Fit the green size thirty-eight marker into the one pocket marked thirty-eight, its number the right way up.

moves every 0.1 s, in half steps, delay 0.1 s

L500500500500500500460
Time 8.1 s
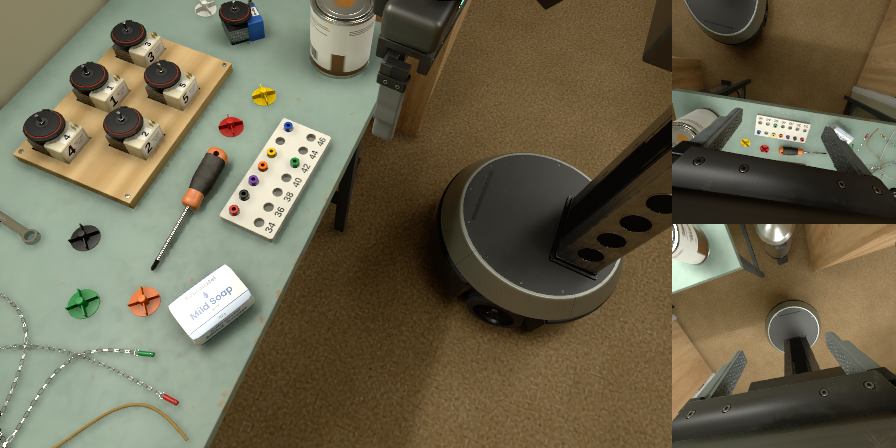C564 R591577435500600500544500590110e619499492 L521590336500600500456500410110e572507300

L490508506500510500460
L473522514500526500460
L462534519500538500460
L458538522500542500460
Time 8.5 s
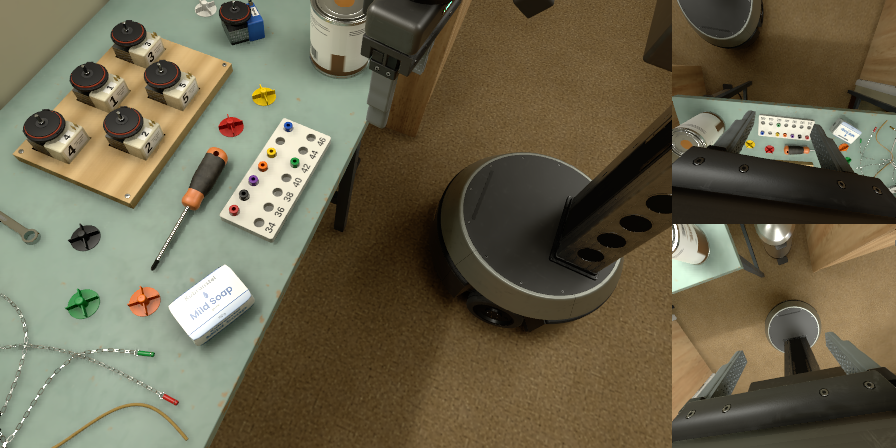C564 R592577435500600500544500590110e619499492 L518593337500600500446500416070e570507302

L458538522500542500467
L459538520500542500500
L462540519501542503500
L463542520501542503500
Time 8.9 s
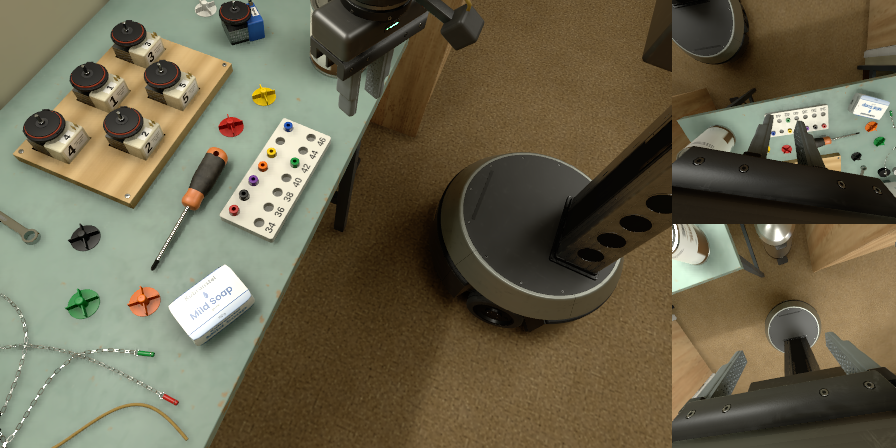C564 R591577435500600500544500590110e619499492 L510601342501600500423500436030e561510309

L463542520500542500500
L464542518500542500500e460528523
L465544516502542501500e462536515
L468548515502542501500e465532516
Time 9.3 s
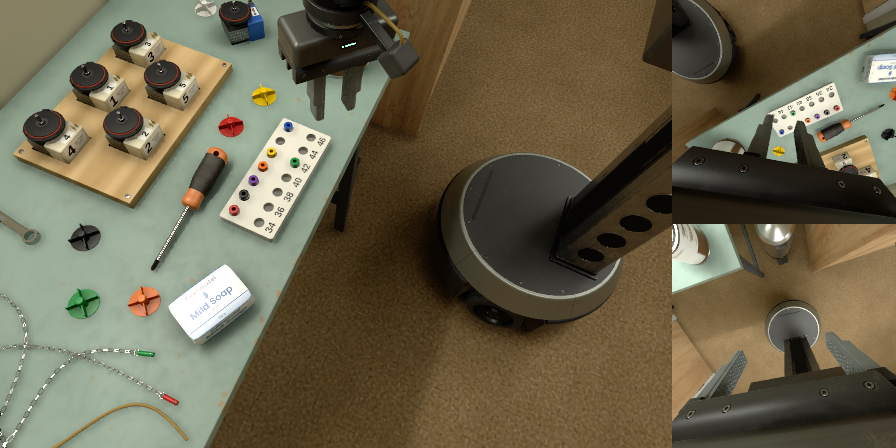C564 R591577435500600500544500590110e619499492 L502610345501600500408500461030e554514315

L471550515499542502500e467526526
L472550515499542502500
L473550514500542500500
L476552513502542501500e470536516
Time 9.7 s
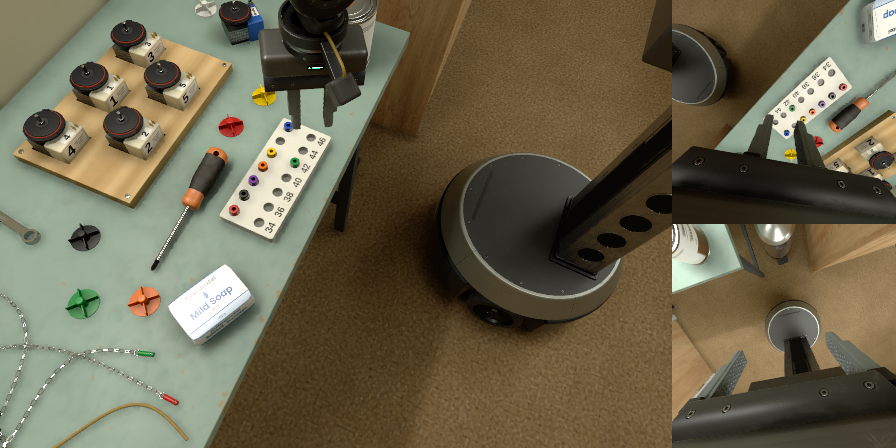C564 R591577435500600500544500590110e619499492 L496620348500600500401500490030e547520320

L480554510502542501500e471540508
L483556507502542501500e473538509
L488556507499542502500e477532515
L492556507499540502500e479530516
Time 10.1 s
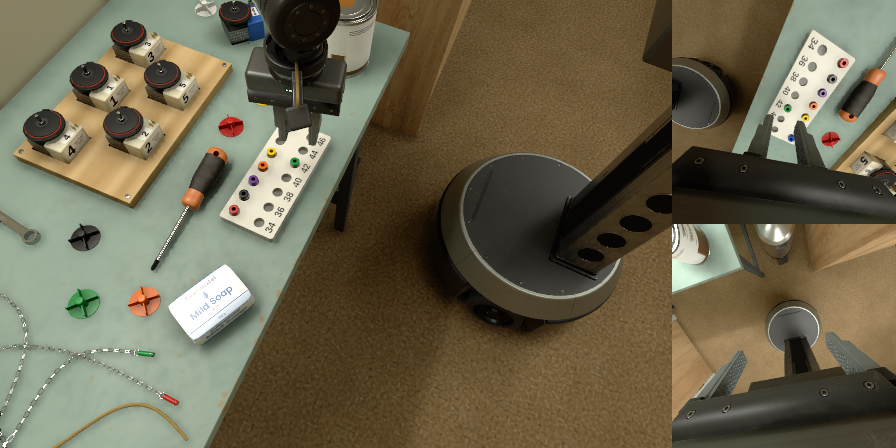C564 R591577435500600500544500590110e619499492 L492631350501600500402500520030e540527323

L496548505500534500500
L497536501500526500500
L498524499502516501500
L500512500
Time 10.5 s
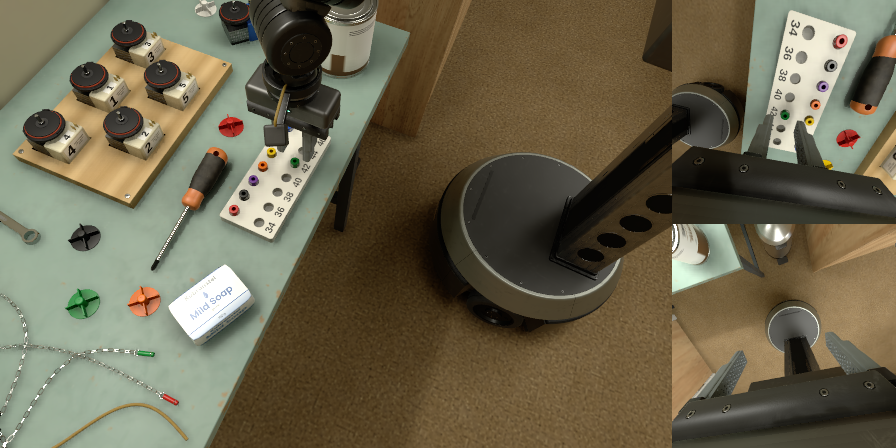C564 R591577435500600500544500590110e619499492 L491640351501600500409501541030e537532327

hold
hold
hold
L498510499
L499520497
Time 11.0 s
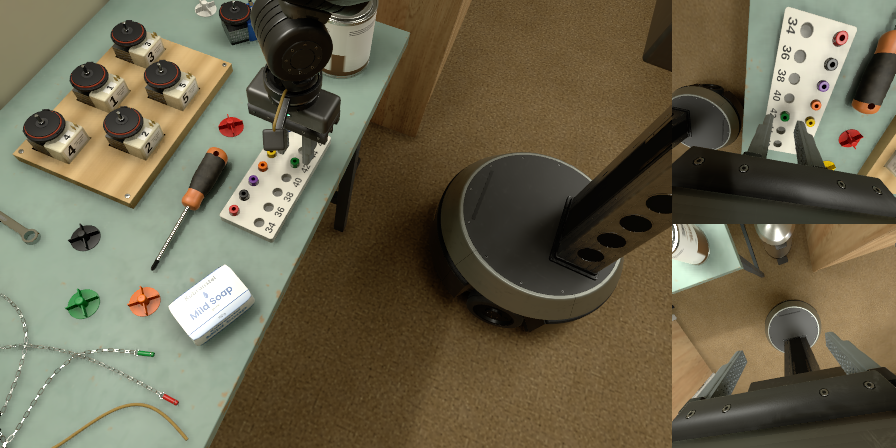C564 R591577435500600500544500590110e619499492 L491641351500600501409500542030e536533326

L499526497
L500522500
L502516501
L502508501
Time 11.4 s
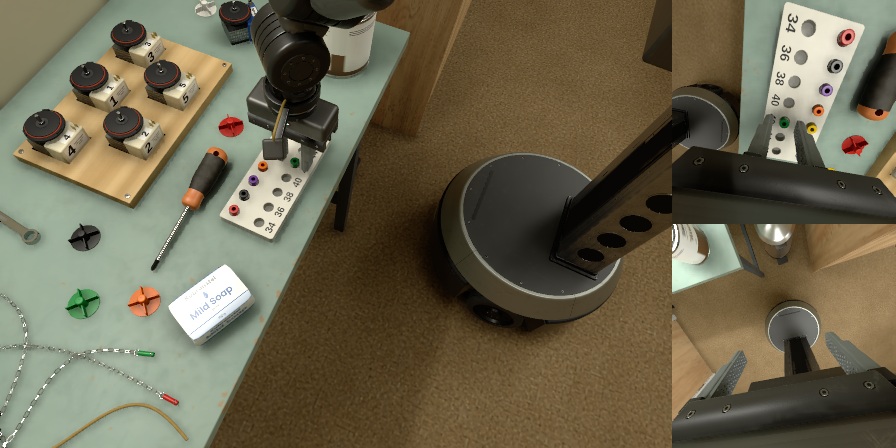C564 R591577435500600500544500590110e619499492 L491646351500600501409500542030e535536327

hold
hold
L500500500500500500470
hold
hold
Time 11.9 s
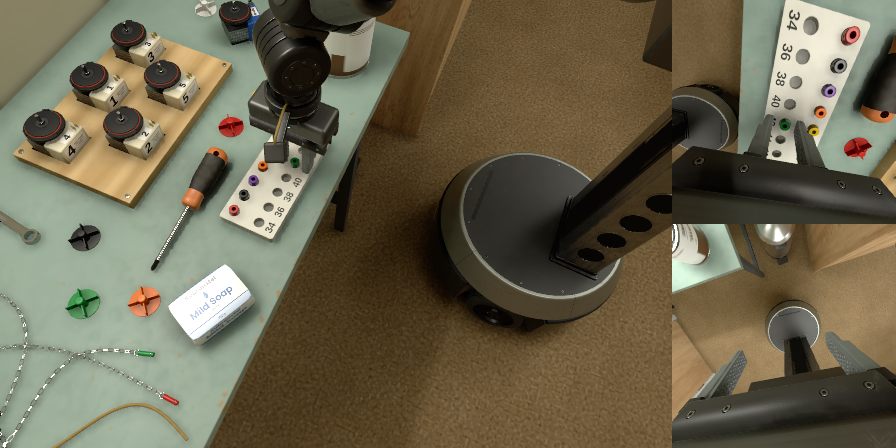C564 R591577435500600500544500590110e619499492 L491647351500600501409500542030e535537327

hold
hold
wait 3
L500490500
L500480500
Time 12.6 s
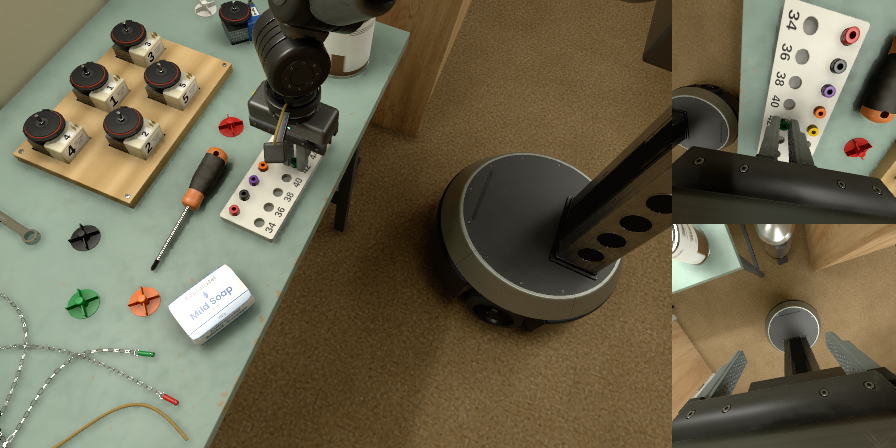C564 R591577435500600500544500590110e619499492 L491647351500600501409500542013e535537327

L498470499
L497466492
L488468474
L480474455
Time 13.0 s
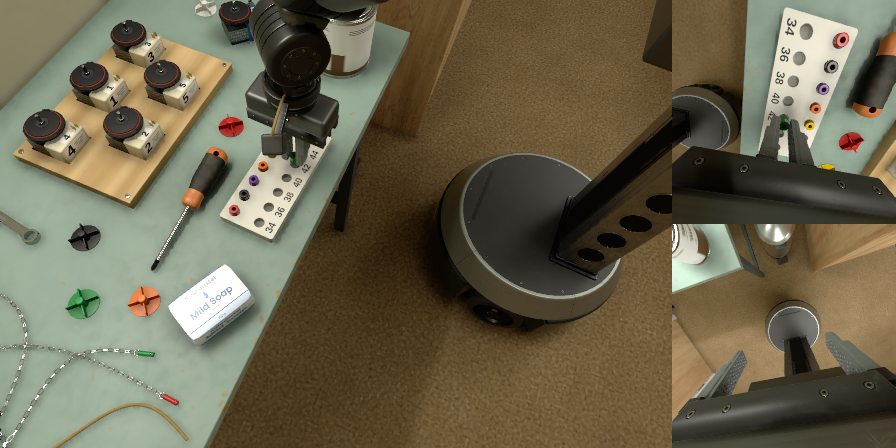C564 R591577435500600500544500590110e619499492 L491642350500600501409500542013e536534326

L475494443
L475512446
L483524463
L491522482497500501500
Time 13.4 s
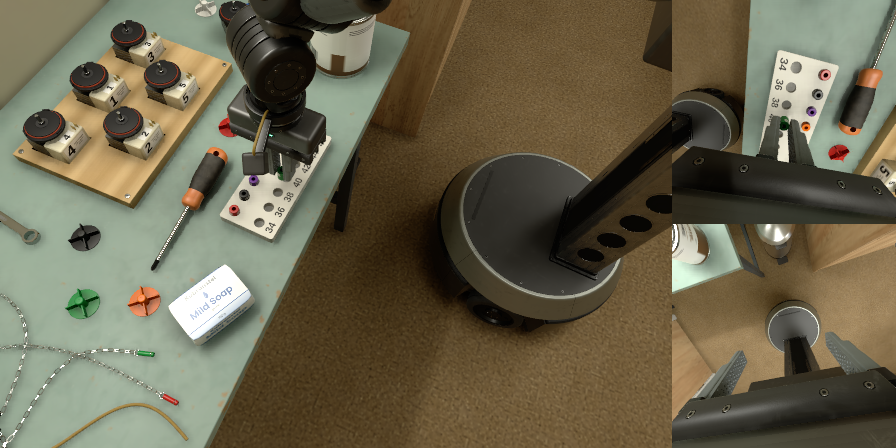C564 R591577435500600500544500590110e619499492 L486640340500600501409500542013e537534323

L497516496
L502508501
L502504501
hold
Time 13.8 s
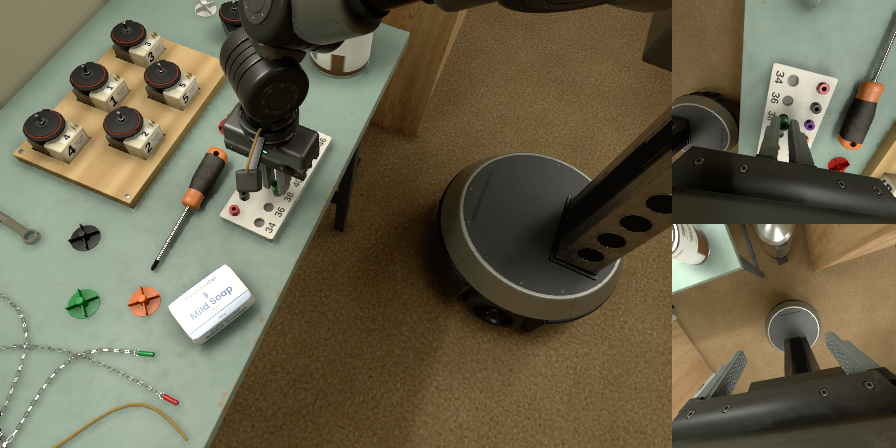C564 R591577435500600500544500590110e619499492 L485643338500600500409500542013e536537323

hold
hold
hold
L500502500
L500508500
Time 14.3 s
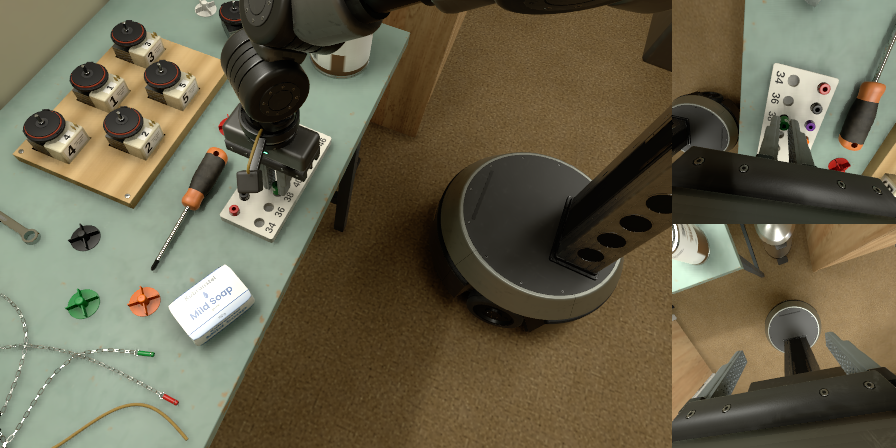C564 R591577435500600500544500590110e619499492 L485644338500600500409500542013e536537323

L500514500
L500514500
L502512501
L502508501502500501500
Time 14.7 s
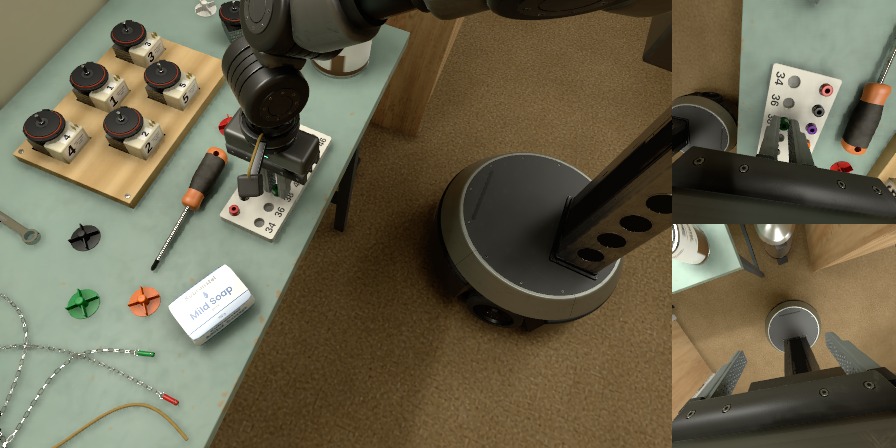C564 R591577435500600500544500590110e619499492 L485646338500600499409500542013e535538323

hold
hold
L500500500500500500517
hold
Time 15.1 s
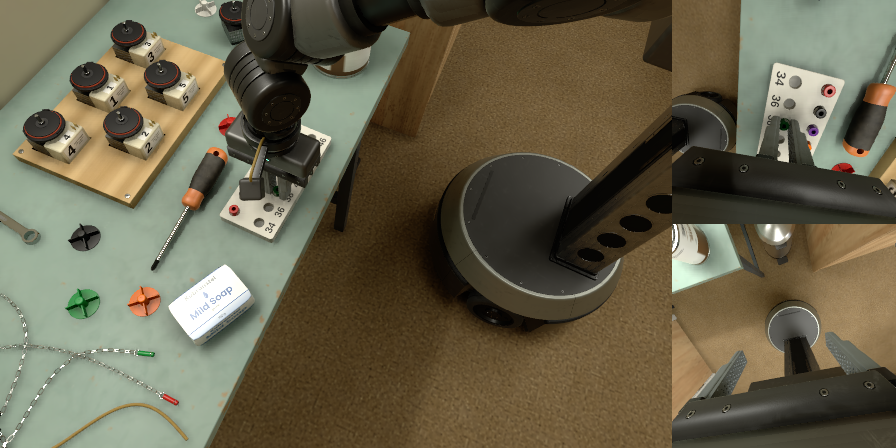C564 R591577435500600500544500590110e619499492 L485647338500600500409500542013e535539323

hold
hold
hold
hold
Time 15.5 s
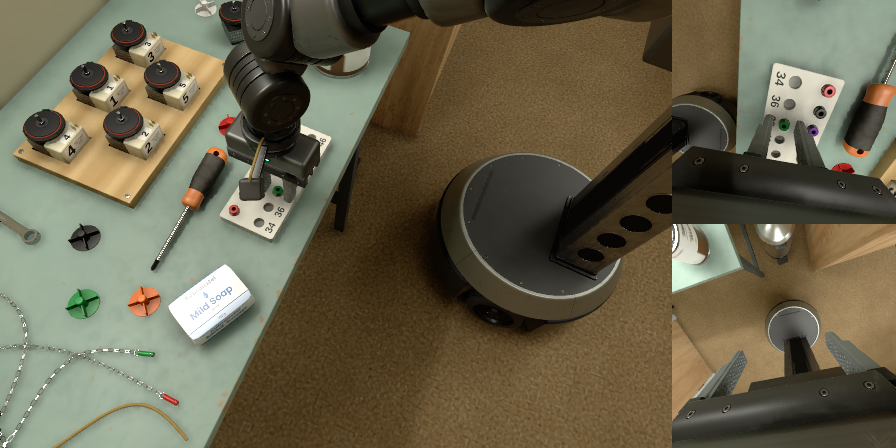C564 R591577435500600500544500590110e619499492 L485647338500600500409500542030e535539323

L499498502
L500486500
L500468500
L502438501
L502414501
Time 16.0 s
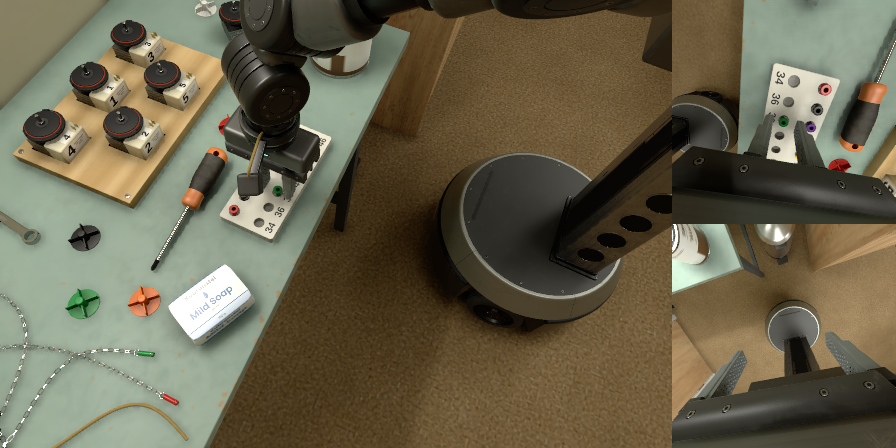C564 R591577435500600500544500590110e619499492 L485643338500600500409500542030e536537322

L500406500
L500414500
L500446500
hold
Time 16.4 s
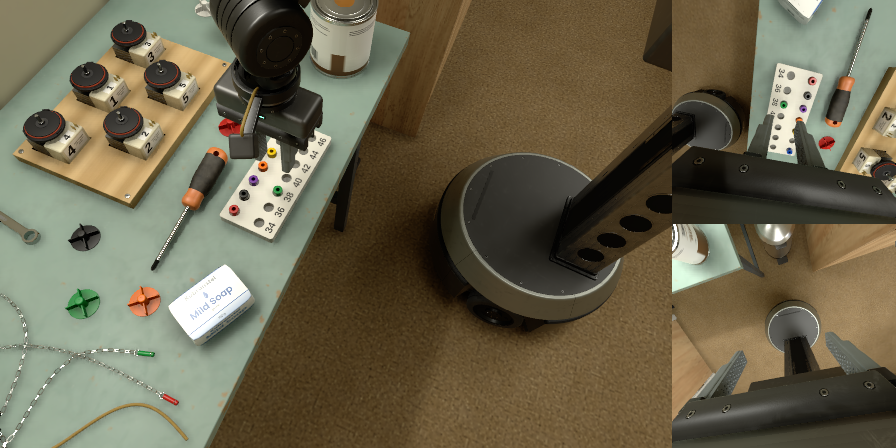C564 R591577435500600500544500590110e619499492 L485625338499600500409499542030e541527322

hold
hold
hold
hold
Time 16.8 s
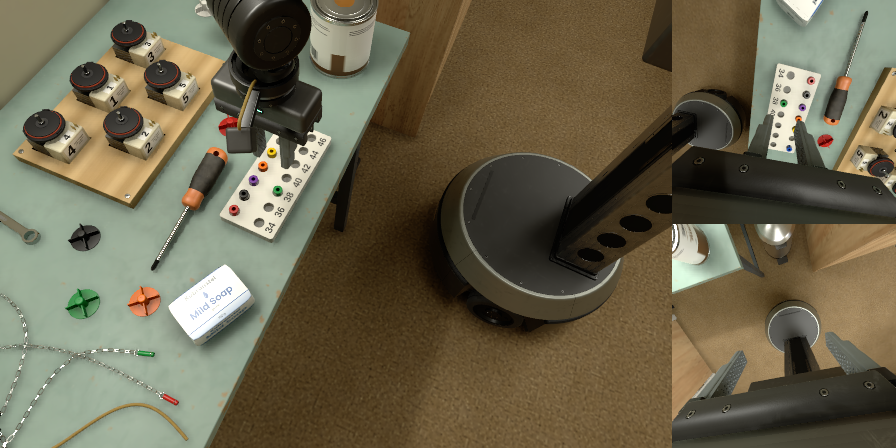C564 R591577435500600500544500590110e619499492 L485625338500600500409500542030e542526322

hold
hold
hold
hold
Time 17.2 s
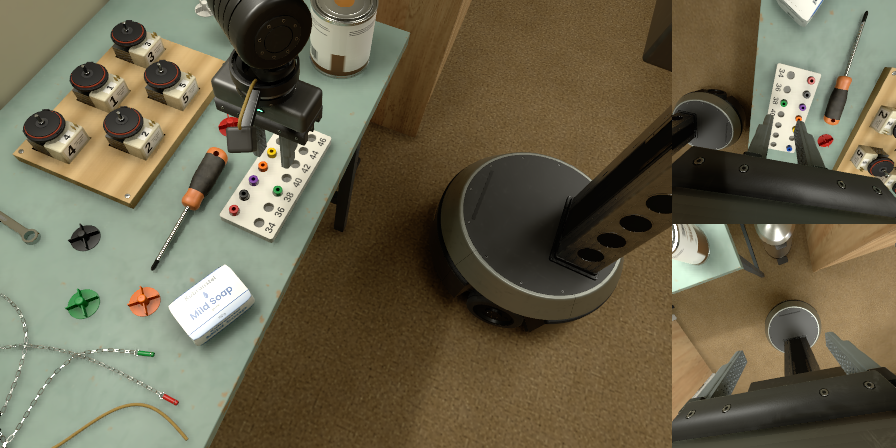C564 R591577435500600500544500590110e619499492 L485625338500600500409500542030e542526323

hold
hold
hold
hold
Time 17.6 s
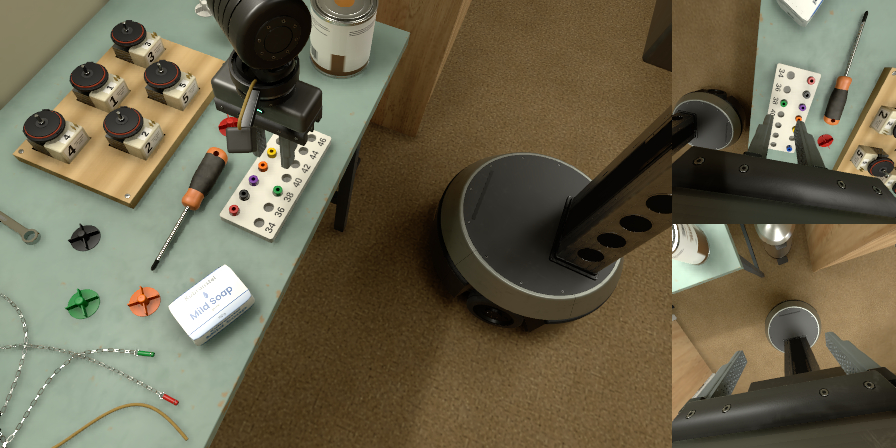C564 R591577435500600500544500590110e619499492 L485625338500600500409500542030e542526323

done
